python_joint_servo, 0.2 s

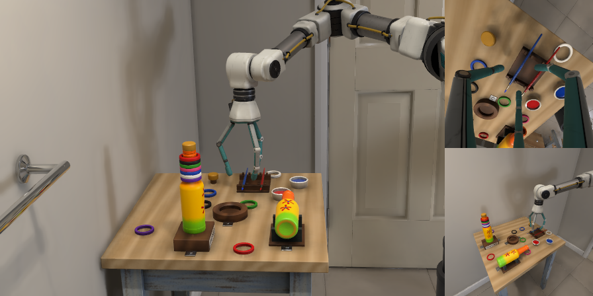R joints 111 49 -114 114 94 -71 -120, 573 -197 48, 0 6 -100, -100 -6 0, 78, tips 0 -45 200, 41 24 200, -38 22 200. Torso joints 257. Camera 337 1419 636, 17 -94 -30, -98 -17 -5
arm.servo_j([1.939, 0.848, -1.992, 1.997, 1.649, -1.242, -2.099])
arm.gripper.move(0.078)
arm.move_thumb(0.000, -0.045, 0.200)
arm.move_index(0.041, 0.024, 0.200)
arm.move_middle(-0.038, 0.022, 0.200)
torso.move(0.257)

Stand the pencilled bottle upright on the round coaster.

arm.servo_j([1.950, 0.796, -1.958, 2.093, 1.665, -1.222, -1.956])
arm.gripper.move(0.097)
arm.move_thumb(0.000, -0.054, 0.200)
arm.move_index(0.048, 0.028, 0.200)
arm.move_middle(-0.047, 0.027, 0.200)
torso.move(0.260)
